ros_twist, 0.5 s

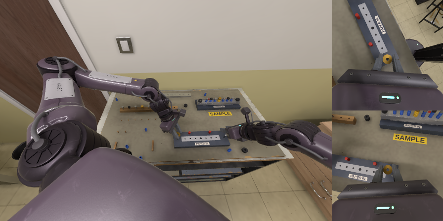R 550 -30 108, 36 47 -81, 80 -60 0, 26. L 383 161 100, 7 -49 -87, -99 -15 1, 27. Base. Head 36 50. Camera 119 45 624, 52 38 -76, 59 -81 0

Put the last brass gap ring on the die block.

right_twist: {linear: {x: -0.002, y: -0.041, z: -0.025}, angular: {x: 0.00, y: 0.00, z: 0.00}}
right_gripper: {position: 0.001}
left_twist: {linear: {x: -0.001, y: -0.004, z: -0.011}, angular: {x: 0.00, y: 0.00, z: -0.02}}
left_gripper: {position: 0.001}
cmd_vel: {linear: {x: 0.000, y: 0.000}, angular: {z: 0.000}}
head: {pan: 0.00, tilt: 0.00}
